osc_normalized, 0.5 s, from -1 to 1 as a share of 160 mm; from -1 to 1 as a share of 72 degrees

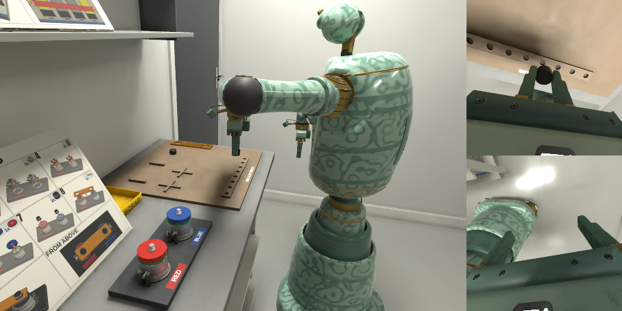R 286 -295 767, 0 0 -100, 28 -96 0, 110. L 357 274 948, 0 -1 -100, 35 -94 1, 27. Base. Camera -87 1119 1331, 43 -81 -39, -88 -48 3

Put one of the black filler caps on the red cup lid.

[0.000, 0.000, 0.000, 0.000, 0.000, 0.000, -1.00, 0.219, 0.689, 0.055, -0.006, -0.004, 0.150, 1.00, 0.000, 0.000, 0.000]
